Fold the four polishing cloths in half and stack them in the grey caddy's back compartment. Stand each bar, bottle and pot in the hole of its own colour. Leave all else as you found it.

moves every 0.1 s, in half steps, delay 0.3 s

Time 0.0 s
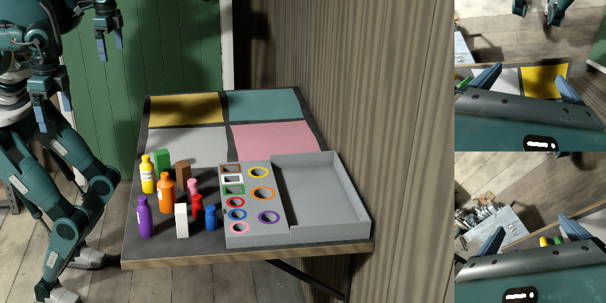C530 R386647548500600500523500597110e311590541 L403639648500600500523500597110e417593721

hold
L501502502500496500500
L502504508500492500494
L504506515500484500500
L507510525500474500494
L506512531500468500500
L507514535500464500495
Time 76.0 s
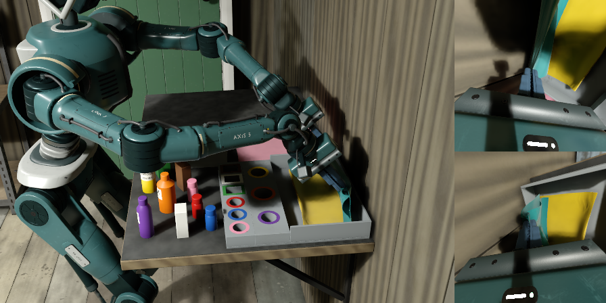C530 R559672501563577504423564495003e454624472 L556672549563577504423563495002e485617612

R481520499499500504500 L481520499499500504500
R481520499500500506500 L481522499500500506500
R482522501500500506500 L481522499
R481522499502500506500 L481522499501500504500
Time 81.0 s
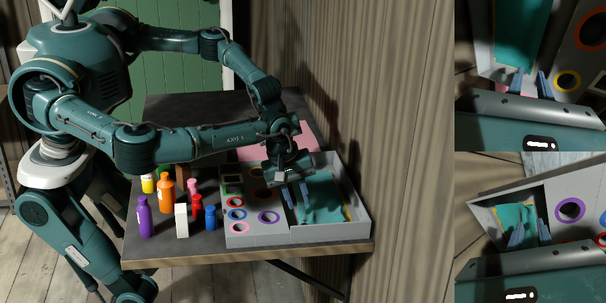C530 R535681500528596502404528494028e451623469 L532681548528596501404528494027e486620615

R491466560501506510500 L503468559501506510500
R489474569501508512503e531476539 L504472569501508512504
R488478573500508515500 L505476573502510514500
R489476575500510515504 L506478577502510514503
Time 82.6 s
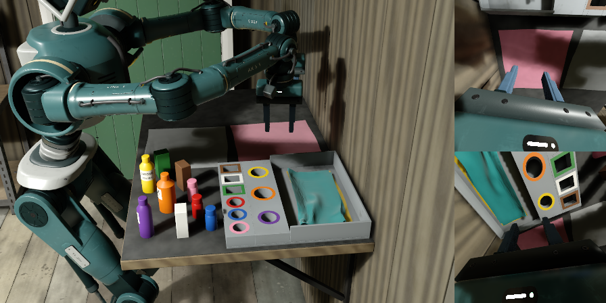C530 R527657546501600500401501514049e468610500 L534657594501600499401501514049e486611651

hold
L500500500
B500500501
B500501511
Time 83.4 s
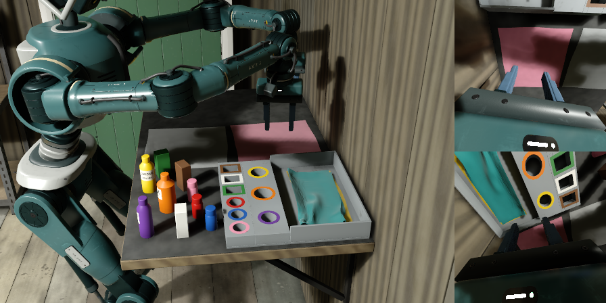C530 R527657548501600500401501512049e468609501 L534657595500600500401500513049e485611652

B500505552
B500503538
B500501520
hold
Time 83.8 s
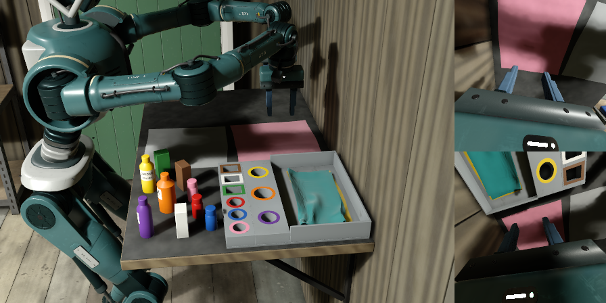C530 R530657572501600500400500497049e479609516 L529657620500600499400500497049e473611668

hold
hold
hold
R502502493
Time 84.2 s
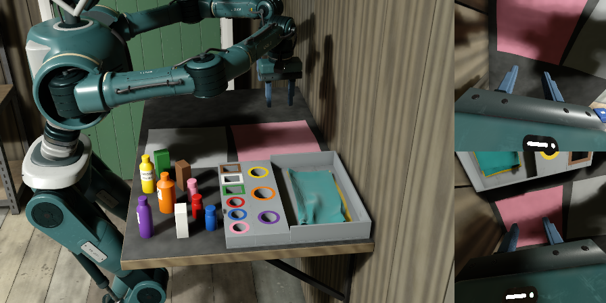C530 R531657583501600500401501490049e484609524 L526657631500600499400500490049e466611675

R503504481
R505506465
R508508452500502500500
R512512435
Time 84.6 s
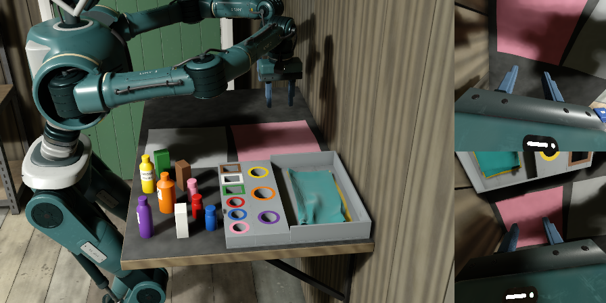C530 R531657582501600500400501490049e484609523 L526657630500600499400500490049e466611674

R513514422500502500500
R515514415
R516516413501502502500e485502442
R516516411
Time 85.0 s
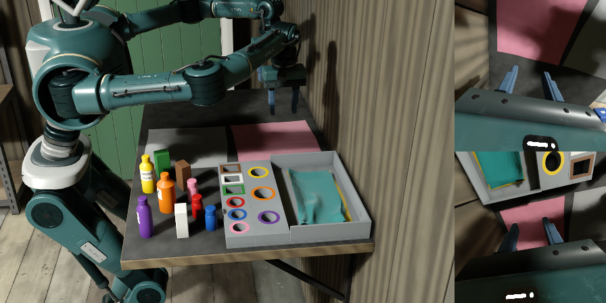C530 R533659572501600500400501491049e483611515 L526657630500600499400500490049e466611674

R515516409500504500500
R516520411
R516522413
R514524413
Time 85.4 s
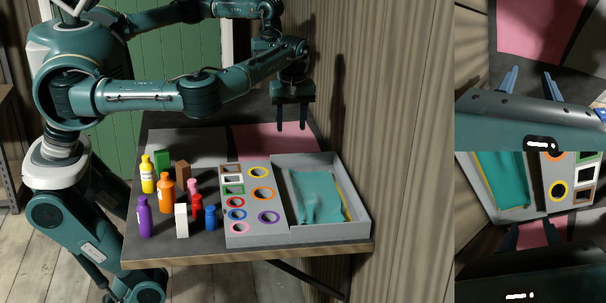C530 R536662553500600500400500492049e480612503 L526657630500600499400500490049e466611674

R513526414
R514528412
R515528415e484508471
R515528415e485508475
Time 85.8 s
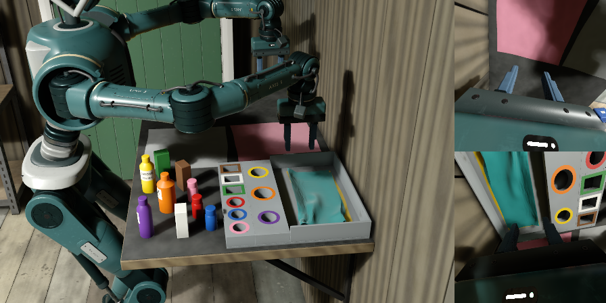C530 R540666535500600500400500494049e477615493 L526657630500600499400500490049e466611674

R514526420e488508478
R511524431e490510484
R509518446e493506489
R507512463
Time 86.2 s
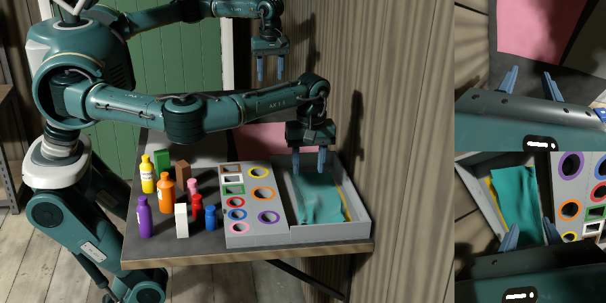C530 R543672516500600500400500494049e473618486 L526657630500600499400500490049e466610675

R504508476
R501504489
R501500496
hold
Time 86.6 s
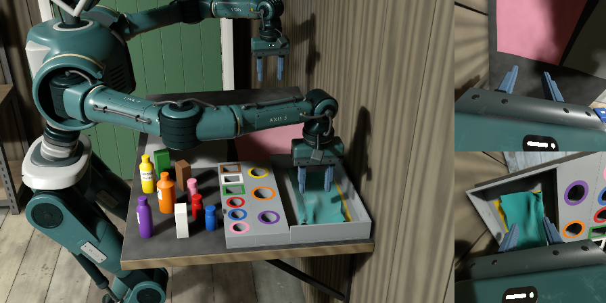C530 R545676504500600500400500494049e472619484 L526657630500600499400500490049e466611675

hold
R501504502
R500510500
R502518499
